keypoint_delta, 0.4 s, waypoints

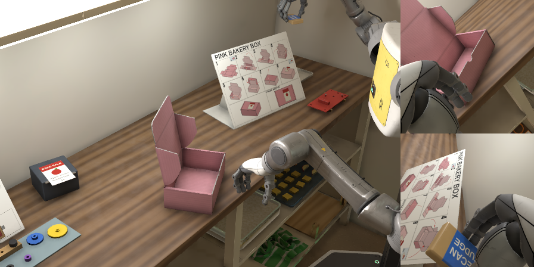R 397 731 2161, -2 99 14, -94 3 -34, 48, tips 13 17 134, 24 80 135, 7 81 135, -11 79 131. L 175 931 1219, 0 100 0, 65 0 -76, 64, tips 12 -11 133, 25 -91 135, 6 -91 136, -11 -91 131. Base. Camera 1063, 1 52 86, 100 -2 0

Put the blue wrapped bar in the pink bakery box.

R431492406489502489517501500t499509499i500495499m500498500r500498499 L500500500503500497497500503t500499500i500500500m500501499r500500500 B500500500
